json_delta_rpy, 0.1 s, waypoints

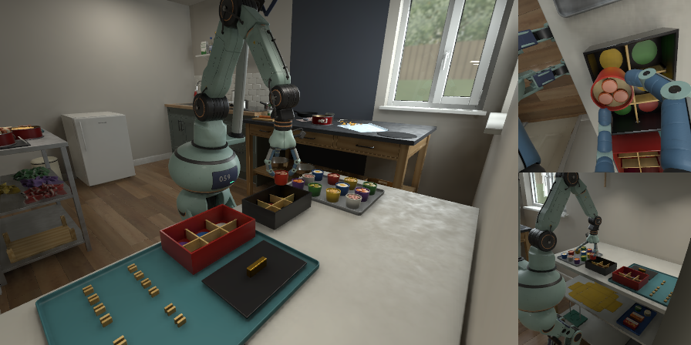R 364 -3 911, -6 7 -100, 72 -69 -9, 106, tips 0 -111 126, 31 17 147, -31 18 148. Base. Camera 882 -679 1194, -64 69 -33, 73 68 0

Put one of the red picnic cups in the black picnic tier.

{"arm": {"position": {"x": -10.2, "y": -55.0, "z": -14.2}, "rotation": {"roll": -0.5, "pitch": 0.3, "yaw": 0.0}, "grip": 0.65, "thumb": {"thumb_x": 0.0, "thumb_y": -0.1, "thumb_z": -0.1}, "index": {"index_x": -9.6, "index_y": -1.3, "index_z": -2.0}, "middle": {"middle_x": 9.7, "middle_y": -1.2, "middle_z": -2.1}}, "base": {"forward": 0.0, "left": 0.5, "turn_left": 0.0}}
